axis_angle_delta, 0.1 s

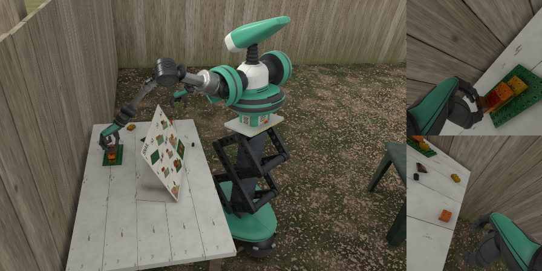R 496 110 72, 0 0 -100, 72 69 0, 53, tips 15 13 124, 23 80 126, 6 81 125, -10 40 66, -21 39 60. L 342 666 89, -23 14 -96, -54 -84 1, 25, tips 16 -24 124, 23 -65 126, 6 -63 125, -11 -43 55, -22 -42 51. Base. Camera -843 1176 1001, 60 -58 -55, -67 -74 5

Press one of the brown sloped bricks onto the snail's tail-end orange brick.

right position: -1.6 5.1 -0.7; rotation: 0.04 0.00 1.00 8.0; thumb: 0.0 0.0 0.0; index: 0.0 0.0 0.0; middle: 0.0 0.0 0.0; ring: 0.0 0.1 -0.1; little: 0.1 0.0 0.0
left position: 0.0 0.0 0.0; gripper: 0.9; thumb: 0.3 -2.3 -0.6; index: -0.2 1.3 -0.4; middle: -0.1 1.1 -0.5; ring: 0.0 0.0 0.0; little: 0.1 0.0 0.0
base: 0.0 0.0 0.0
